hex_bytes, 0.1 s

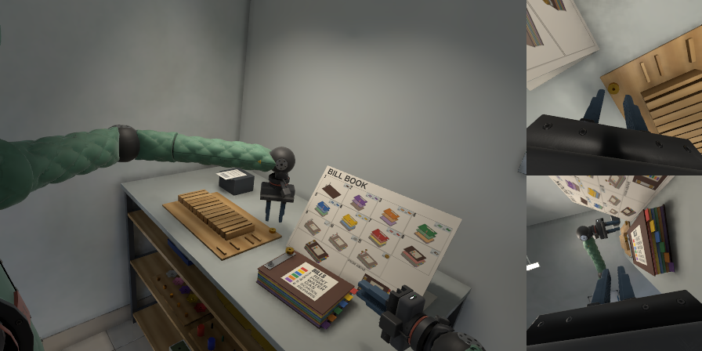R 271 468 576, -53 7 85, 5 100 -5, 14. L 93 536 995, 0 100 0, -100 0 0, 34. Base. Camera 605, 4 36 93, 99 -10 0

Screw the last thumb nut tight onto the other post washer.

800800800800800800DF2800800800800800800B04800800800
